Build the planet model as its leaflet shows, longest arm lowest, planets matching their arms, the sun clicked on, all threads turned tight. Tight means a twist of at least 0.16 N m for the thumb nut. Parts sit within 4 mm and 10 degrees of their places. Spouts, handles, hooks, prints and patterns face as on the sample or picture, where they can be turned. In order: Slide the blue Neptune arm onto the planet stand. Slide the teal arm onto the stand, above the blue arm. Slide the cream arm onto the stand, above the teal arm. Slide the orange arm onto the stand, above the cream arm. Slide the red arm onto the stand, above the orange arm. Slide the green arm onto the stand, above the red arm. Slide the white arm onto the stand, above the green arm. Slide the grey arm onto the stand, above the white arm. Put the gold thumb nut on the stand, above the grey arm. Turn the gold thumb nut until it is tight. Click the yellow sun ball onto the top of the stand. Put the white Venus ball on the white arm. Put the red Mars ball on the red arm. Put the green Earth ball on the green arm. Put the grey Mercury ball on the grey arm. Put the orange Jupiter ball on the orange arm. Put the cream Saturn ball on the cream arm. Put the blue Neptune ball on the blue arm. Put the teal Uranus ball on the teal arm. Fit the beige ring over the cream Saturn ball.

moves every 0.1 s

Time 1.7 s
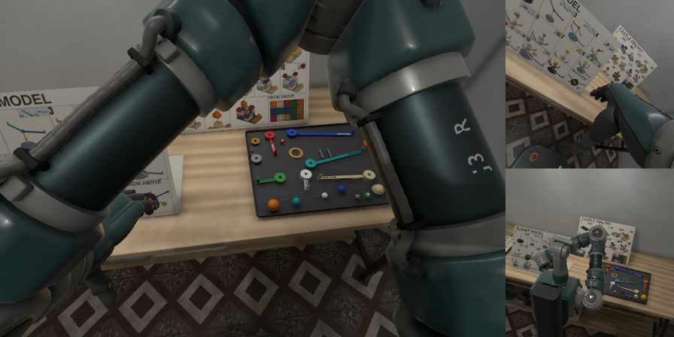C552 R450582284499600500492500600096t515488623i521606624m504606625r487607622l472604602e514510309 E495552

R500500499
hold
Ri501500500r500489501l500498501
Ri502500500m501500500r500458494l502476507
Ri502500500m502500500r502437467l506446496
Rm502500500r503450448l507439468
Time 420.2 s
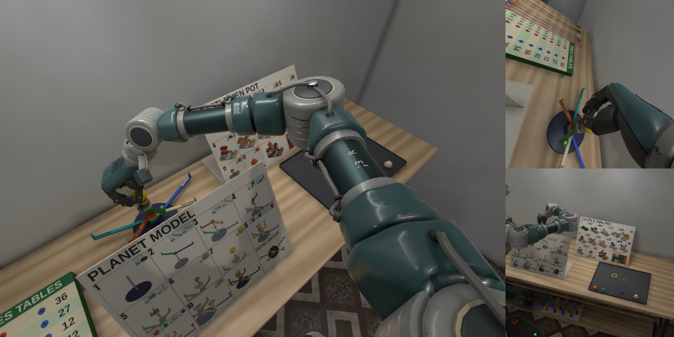C550 R421628337500600500403500475005t515535625i523555625m506557626r490541561l479540556e523562336 E476550

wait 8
R500500499
hold
hold
R500500498
hold
hold
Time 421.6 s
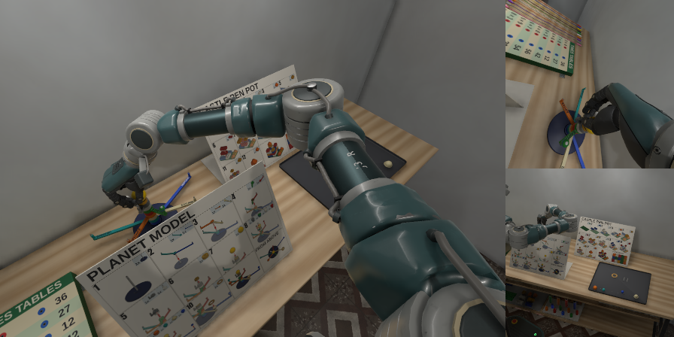C550 R420629337500600500403500475005t515535625i523555625m506557626r490541561l479540556e523563336 E476550

R499502498502499499500
R499505498504499499500
R499507498504500499500
R500507498
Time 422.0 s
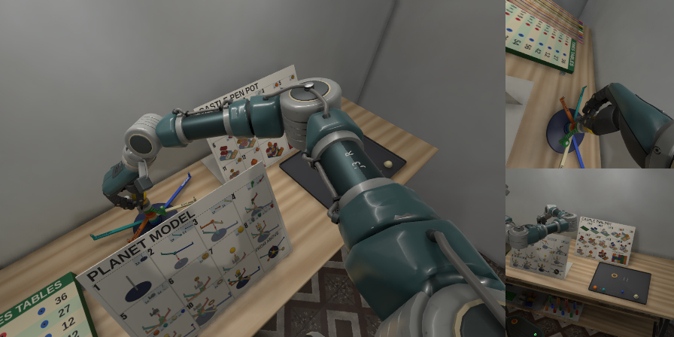C550 R420631337501600504403502475005t515535625i523555625m506557626r490541561l479540556e522563336 E476550

R500506498
R500506499
hold
hold
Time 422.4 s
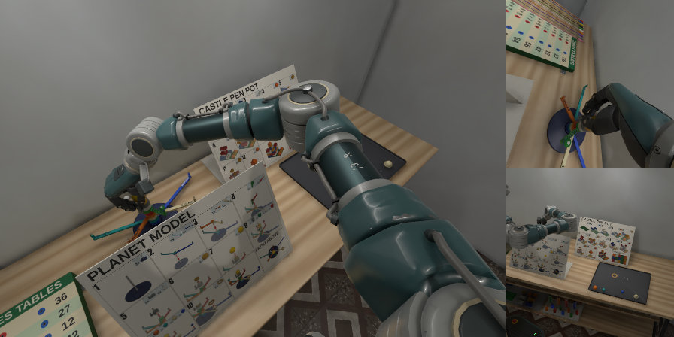C550 R420633337501600504403502475005t515535625i523555625m506556626r490541561l479540556e522564335 E476550

R500500498
hold
hold
R500502499t499509497i500497499m500494497r500500499l500500499
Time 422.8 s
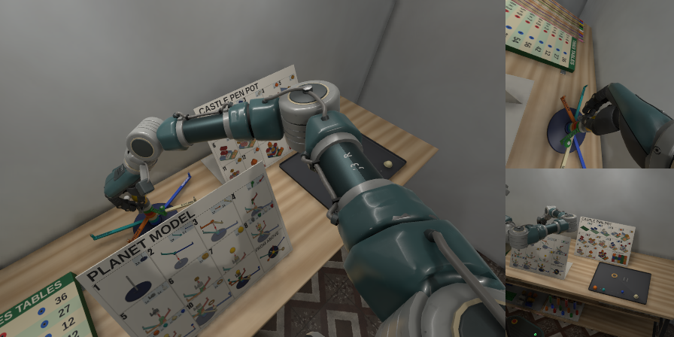C550 R420633337501600504403502475005t515535625i523555625m506556626r490541561l479540555e522564335 E476550

R500505499t499514495i499495498m500492496r500501498l500500498
R500506498r500500497
R500507498t499514495i499495498m499491496l500501498
R500507498t500515495i499495498r500501497l500501498
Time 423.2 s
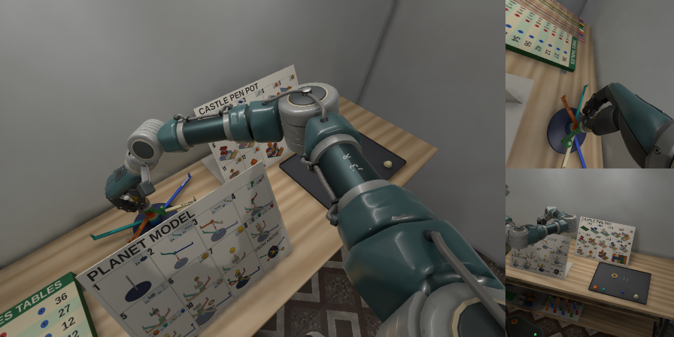C550 R420634337501600504403502475003t514537624i523553625m506556625r490541559l478541553e522565336 E476550

R500508499l500501498
hold
hold
hold
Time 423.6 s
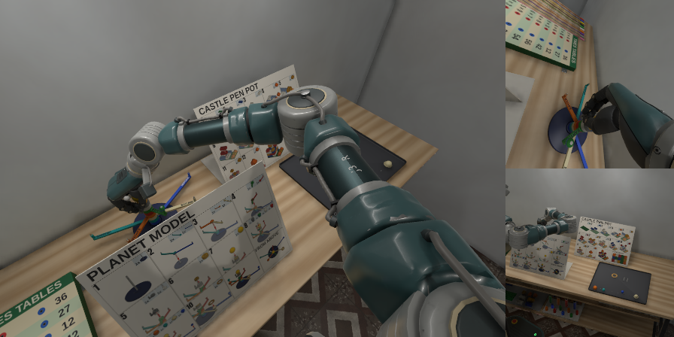C550 R420636337501600504403502475000t514538623i523552624m505554624r490542557l478542551e521566335 E476550

hold
Rt500509496i500498499m500494497
Rt500503499i500499500m500498499
R500500498t500499500i500501500m500501500
Rt500499500i500502500m500501500
Rt500499500i500502500m500502500
Rt500498500i500503500m500502500
Rt500498500m500502500
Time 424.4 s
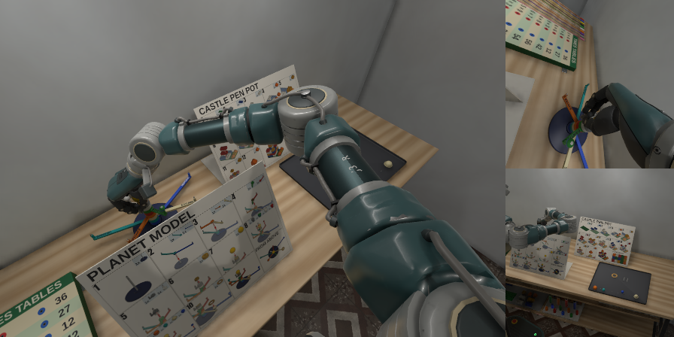C550 R421636337501600504403502475005t514536624i523554624m505557625r490542557l478542551e522566335 E476550

hold
hold
Ri500502500m500501500r500499502l500499501
Rt501499500i500503501r500499504l500498504
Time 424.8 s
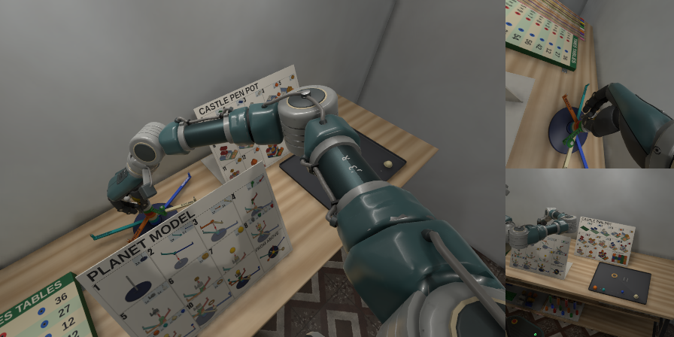C550 R421636337501600504403502475008t514535624i523557624m505559625r490542558l478541552e522566335 E476550

Ri500504501m501502500l500499503
Rt500499501r500497504l501498504
Rt500499501r500498504l501498503
Rl501499503
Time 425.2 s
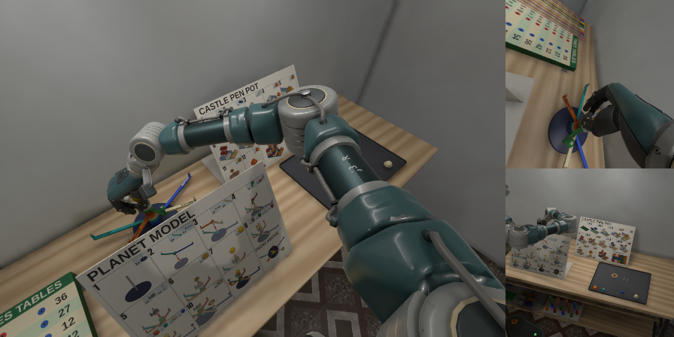C550 R421636337501600504403502475012t515533625i523560625m506560625r491539563l479538557e522566335 E476550

hold
Rr500501502l500500501
Rl500500501
R499498499l500500501
R499496499
R499492499e498493501
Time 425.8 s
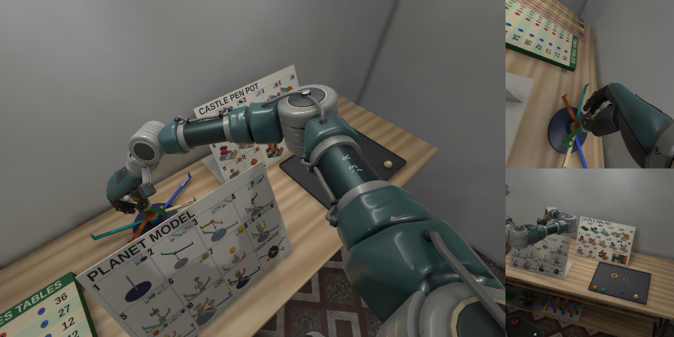C550 R420635337501600504403502475012t515533625i523560625m506561625r491540565l479539559e522566335 E476550

R500487498
R500483499499500501500
R500482499497500501500
R500486499496500501500
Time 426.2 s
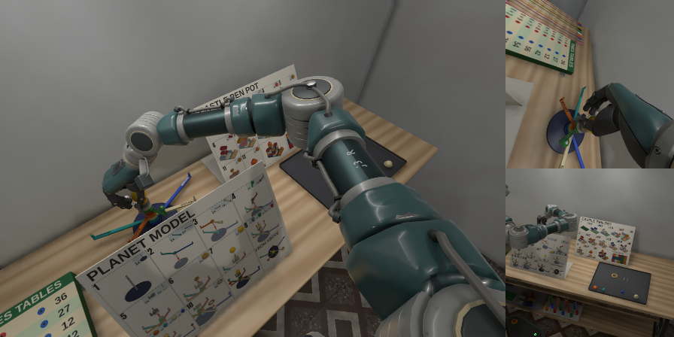C550 R420628337500600501403500475012t515533625i523560625m506561625r491540565l479539559e523562336 E476550

hold
R499498498
hold
hold
hold
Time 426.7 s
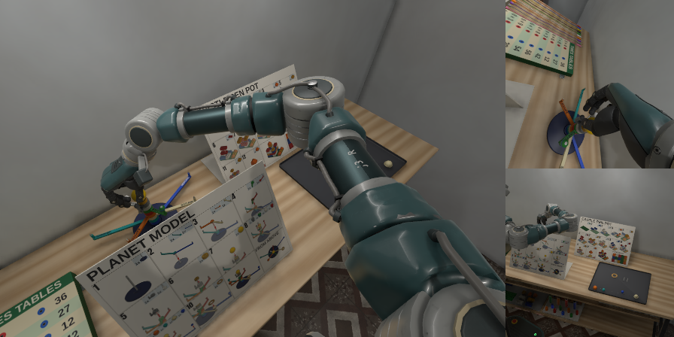C550 R420627337500600500403500475012t515533625i523560625m506561625r491540565l479539559e523562336 E476550

R500491499t500497500i500503501m500503501
R500480499t500492500i500509501m500508501
R501463498t500490499i500510500m500510500
R504453497t500493500e507474502
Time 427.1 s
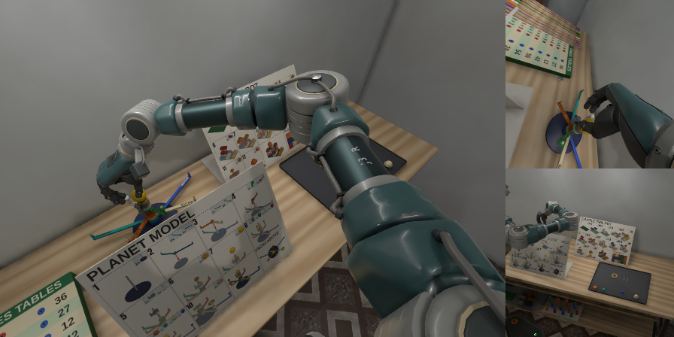C550 R421621336500600500403500475026t515527625i523568626m506568625r491540566l479539559e524559336 E476550

R510445496
R518446494500499500500
R530453491
R539459489500498499500e537479499
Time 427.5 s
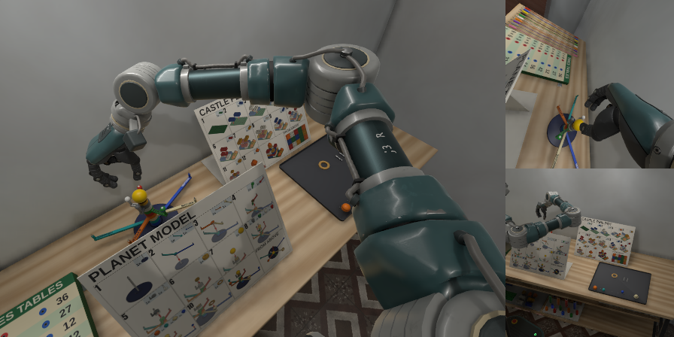C550 R428601335499600500403499474033t515523625i523571625m506571625r491540566l479539559e533549337 E476550

R548470487500498499500e546483496
R552478485500498499500e551488493
R556488485499498500500e555498490
R557493485499497500500e555502487
